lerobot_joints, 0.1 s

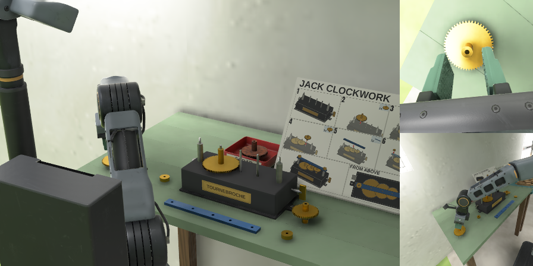R joints -41 36 77 0 44 0, 521 402 85, 30 26 -92, 65 -76 0, 40. Torso joints 378. Base. Camera -885 -710 893, 79 46 -41, 49 -87 -3
{"j1.pos": -41.1, "j2.pos": 36.0, "j3.pos": 76.7, "j4.pos": 0.0, "j5.pos": 44.1, "j6.pos": 0.3, "grip.pos": 42, "t1.pos": 377.6, "forward.pos": 0.0, "left.pos": 0.0, "turn_left.pos": 0.0}

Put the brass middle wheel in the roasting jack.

{"j1.pos": -41.0, "j2.pos": 37.2, "j3.pos": 75.8, "j4.pos": 0.0, "j5.pos": 43.7, "j6.pos": 0.1, "grip.pos": 42, "t1.pos": 377.6, "forward.pos": 0.0, "left.pos": 0.0, "turn_left.pos": 0.0}
